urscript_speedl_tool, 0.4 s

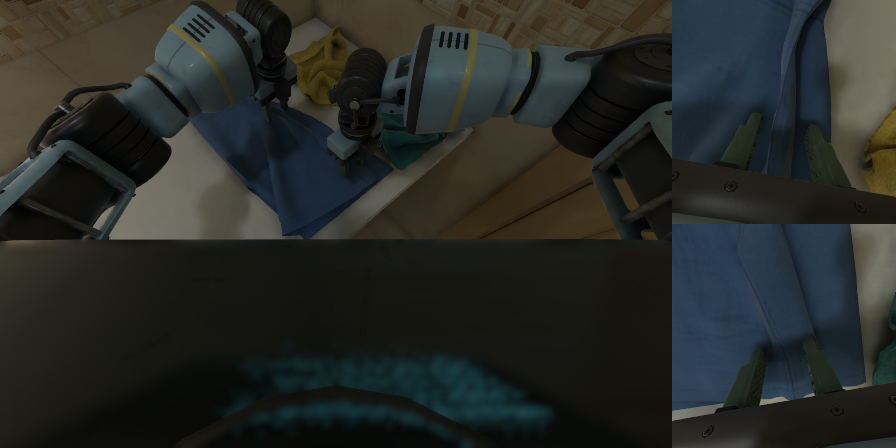R 38 450 324, -1 100 0, 73 1 69, 39. L -158 440 493, -16 98 14, 67 0 74, 46. Base. Head 0 69. Camera 1257, 0 93 36, 100 0 0

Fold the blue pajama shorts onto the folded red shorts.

speedl(in_tool([0.000, 0.001, 0.007, 0.00, 0.00, 0.00]), a=5) # right
rq_move(164) # right
speedl(in_tool([0.000, 0.000, 0.000, 0.00, 0.00, 0.00]), a=5) # left
rq_move(148) # left
set_base([0.000, 0.000, 0.000])
set_head([0.00, 0.00])
